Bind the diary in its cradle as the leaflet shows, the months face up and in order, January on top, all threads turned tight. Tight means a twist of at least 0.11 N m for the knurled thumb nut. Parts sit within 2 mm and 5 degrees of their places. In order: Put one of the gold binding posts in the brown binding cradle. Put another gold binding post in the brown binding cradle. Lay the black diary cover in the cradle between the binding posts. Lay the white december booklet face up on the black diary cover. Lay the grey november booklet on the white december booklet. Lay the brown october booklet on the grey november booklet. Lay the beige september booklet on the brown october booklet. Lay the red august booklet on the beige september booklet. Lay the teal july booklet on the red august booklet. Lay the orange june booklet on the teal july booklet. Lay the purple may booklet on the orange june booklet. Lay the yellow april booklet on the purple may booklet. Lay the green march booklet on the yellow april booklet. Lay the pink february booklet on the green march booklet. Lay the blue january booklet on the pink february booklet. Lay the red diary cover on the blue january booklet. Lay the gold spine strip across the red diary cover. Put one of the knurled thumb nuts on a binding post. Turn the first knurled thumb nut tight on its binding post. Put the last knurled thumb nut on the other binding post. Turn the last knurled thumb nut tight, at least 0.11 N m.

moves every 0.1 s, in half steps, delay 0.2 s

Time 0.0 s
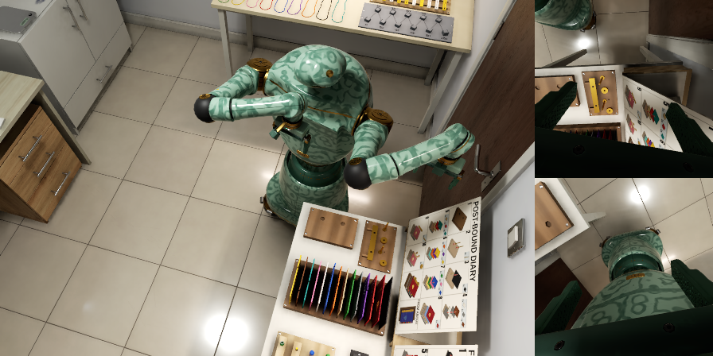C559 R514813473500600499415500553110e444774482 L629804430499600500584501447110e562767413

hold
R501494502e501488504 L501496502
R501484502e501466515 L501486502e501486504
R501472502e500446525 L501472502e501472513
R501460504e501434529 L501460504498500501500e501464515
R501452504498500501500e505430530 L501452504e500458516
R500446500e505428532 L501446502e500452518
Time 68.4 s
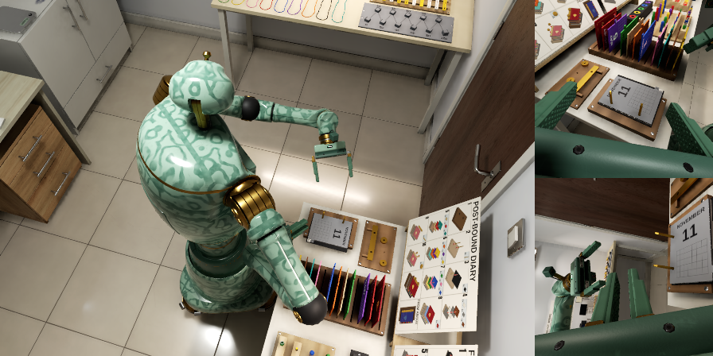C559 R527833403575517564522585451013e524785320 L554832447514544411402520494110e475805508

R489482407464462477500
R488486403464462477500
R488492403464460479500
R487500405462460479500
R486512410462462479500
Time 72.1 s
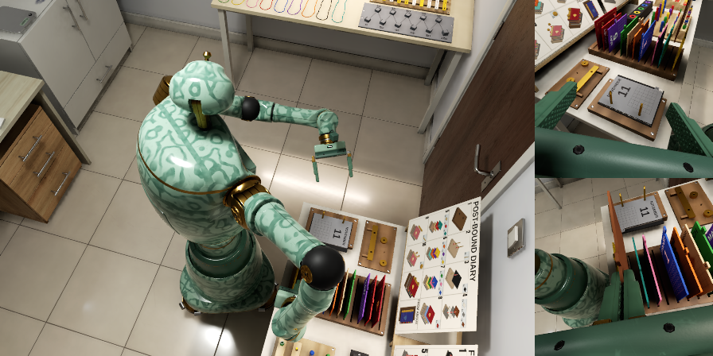C559 R520824351521566572596502471003e525718327 L554832447514544411402520495110e475805508

R516494547539532519500
R517504551542534522500
R516508555542534522500
R516508561540536522500
R519510566538536521500
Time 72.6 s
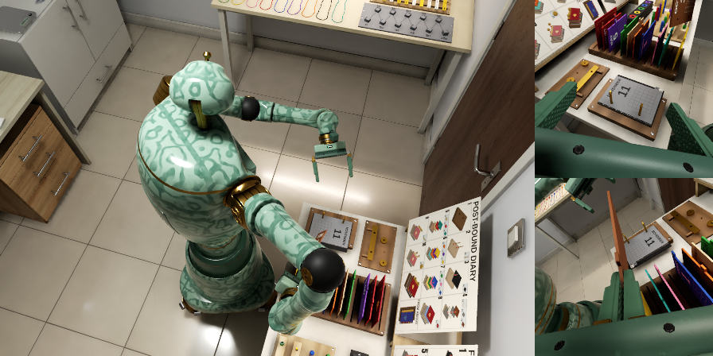C559 R524818362532546583583529452003e525723324 L554832447514544411402520494110e475805508

R520514572540536522500
R519516576540534522500
R519518578540534522500
R519520576540534522500
R517524576540534524500
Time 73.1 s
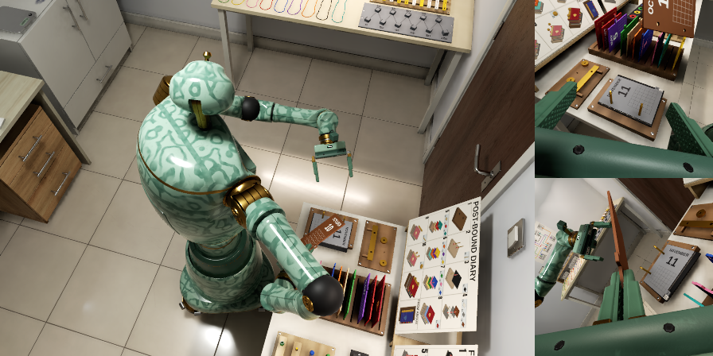C559 R529822381553522582556564447003e526745317 L554832447514544411402520494110e475805508

R519526576538534523500
R518532572538534523500
R517538566538534521500
R515550557536532521500
R510564544533530518500
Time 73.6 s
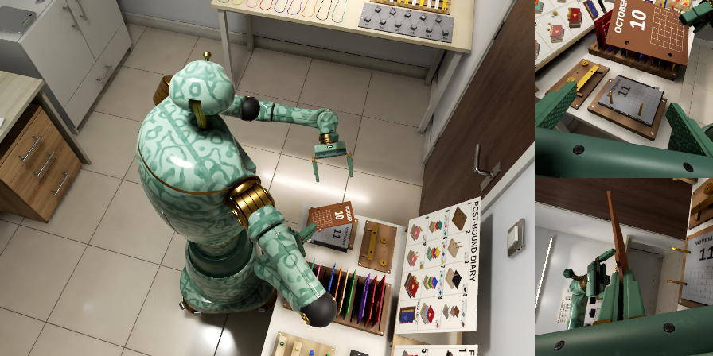C559 R535829401574507567524590463003e526779319 L554832447514544411402520494110e475805508

R506574526527524517500
R502580511522520513500
R500572502514514509500
R498558500509508506500
R498540500505504505500
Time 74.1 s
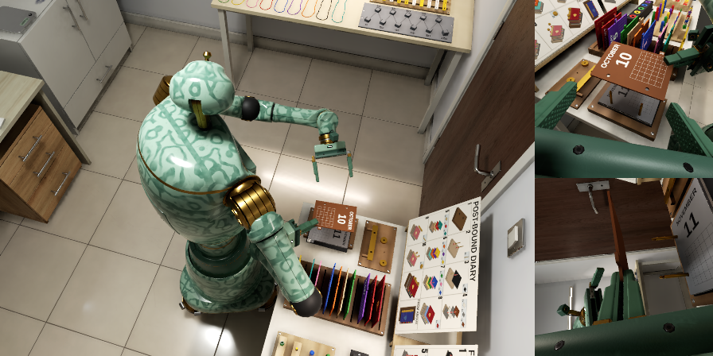C559 R538846412588503547503599488003e520807332 L554832447514544411402520494110e475805508

R500524498
R500510498
R498502500
hold
hold
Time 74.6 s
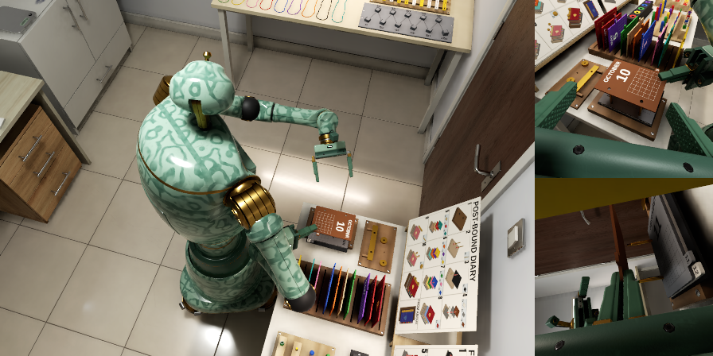C559 R538856411590504544498600493003e517812336 L554832447514544411402520494110e475805508

hold
R500500500500500498500
R498502500
R496504499
R498508500
R498510500
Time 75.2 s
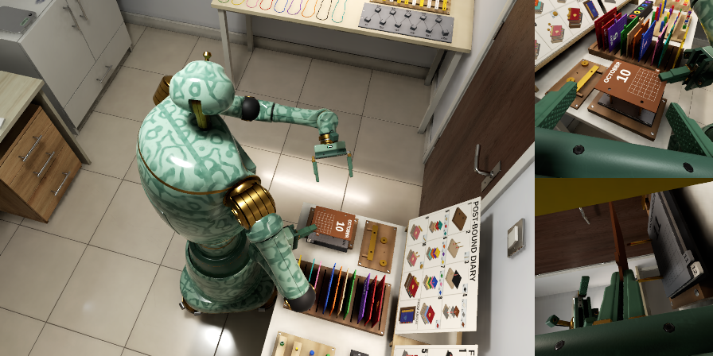C559 R538857412590504544499600493003e517813336 L554832447514544411402520494110e475805508

R498510500
R498510500
R500510500
R500510500498498500500
R500510500
